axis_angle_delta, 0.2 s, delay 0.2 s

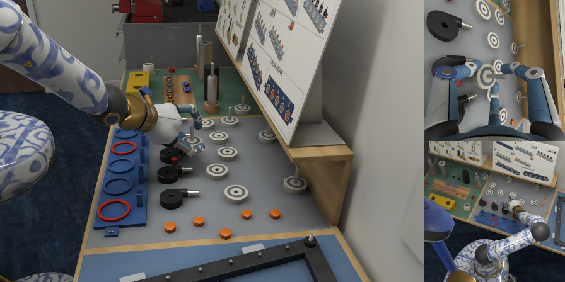R 549 34 74, 65 52 -55, 75 -52 40, 44, tips 0 -34 147, 18 11 143, -30 18 147. Base. Camera 490 -719 479, 12 86 -49, 99 -13 1

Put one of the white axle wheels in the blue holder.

position: -9.7 -0.6 1.0; rotation: 0.08 0.13 0.99 13.9; gripper: 2.7; thumb: 0.0 1.2 -0.3; index: -0.2 -0.2 -0.1; middle: 1.2 -1.4 -0.5
